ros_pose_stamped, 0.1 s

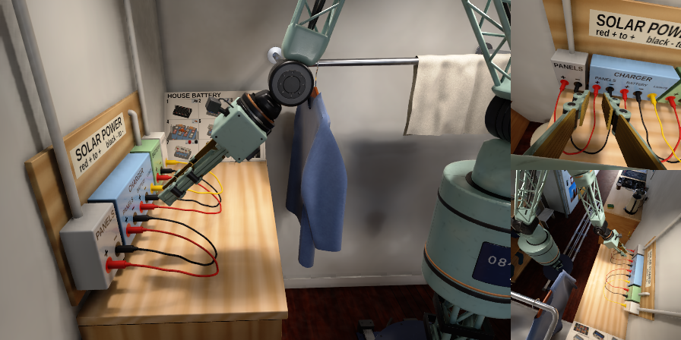R 366 -766 203, 24 -70 -67, -95 -32 0, 31. Base. Camera 935 -405 541, -87 -26 -41, -28 96 -2
pose: {position: {x: 0.3657, y: -0.7656, z: 0.2027}, orientation: {x: 0.742, y: -0.532, z: 0.332, w: 0.236}}
gripper: {position: 0.0307}
base: {forward: 0.0000, left: 0.0000, turn_left: 0.000}

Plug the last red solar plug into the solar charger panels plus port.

pose: {position: {x: 0.3580, y: -0.7435, z: 0.2317}, orientation: {x: 0.743, y: -0.534, z: 0.329, w: 0.234}}
base: {forward: 0.0000, left: 0.0000, turn_left: -0.001}
